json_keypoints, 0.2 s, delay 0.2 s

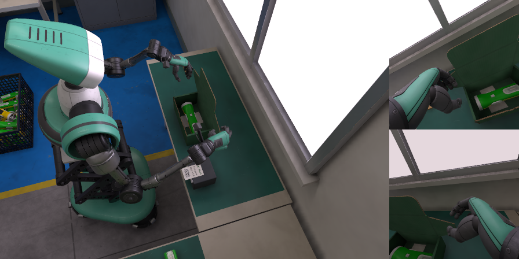R 540 -222 230, 24 71 -66, 97 -20 13, 26, tips 15 28 124, 24 69 125, 6 69 124, -10 40 65, -21 39 59. L 496 113 228, 8 -19 -98, -100 -4 -8, 31, tips 15 -24 124, 21 -70 125, 4 -70 125, -12 -71 122, -27 -73 109. Base. Camera 180 -801 1323, 21 48 -85, 94 -34 4
{"right": {"points": [511.7, -307.6, 309.2, 517.9, -217.5, 226.9, 562.6, -226.8, 232.9], "thumb": [15.5, 27.8, 123.7], "index": [23.7, 69.1, 125.0], "middle": [6.3, 68.6, 124.5], "ring": [-9.8, 40.1, 65.5], "little": [-21.3, 39.1, 59.2]}, "left": {"points": [486.3, 136.1, 345.3, 471.0, 111.6, 226.0, 521.7, 113.9, 229.9], "thumb": [14.8, -24.2, 124.4], "index": [21.2, -69.9, 125.0], "middle": [4.2, -70.2, 125.2], "ring": [-12.4, -71.2, 121.6], "little": [-27.3, -73.1, 109.0]}, "base": [0.0, 0.0, 0.000]}

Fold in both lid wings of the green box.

{"right": {"points": [517.0, -301.1, 308.0, 520.4, -210.3, 225.4, 570.8, -220.9, 232.3], "thumb": [14.7, 23.2, 124.5], "index": [24.1, 70.5, 125.8], "middle": [6.3, 70.2, 125.1], "ring": [-9.8, 40.1, 66.0], "little": [-21.4, 39.4, 58.9]}, "left": {"points": [514.3, 217.7, 341.5, 499.5, 159.1, 234.6, 551.0, 161.6, 238.7], "thumb": [14.7, -23.1, 124.5], "index": [21.2, -69.8, 125.1], "middle": [4.3, -69.9, 125.4], "ring": [-12.5, -71.3, 121.6], "little": [-27.3, -72.8, 109.0]}, "base": [0.0, 0.1, 0.000]}
